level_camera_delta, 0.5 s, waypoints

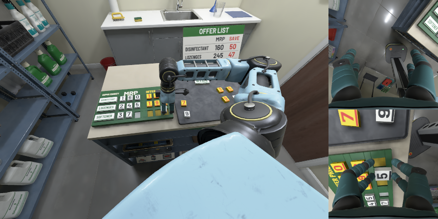R 16 454 334, 0 100 -1, 4 -1 -100, 35, tips 19 -26 131, 19 25 131, -19 27 131, -19 -27 131. L -479 251 73, 0 100 0, 77 0 64, 112, tips 19 66 131, 19 -66 131, -19 -66 131, -19 66 131. Base. Head -40 54. Camera 528, 0 81 58, 100 0 0

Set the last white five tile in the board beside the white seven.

R377507496501491501501t500500500i500500500m500496499r500505500 L499500500500500500500 B500500500
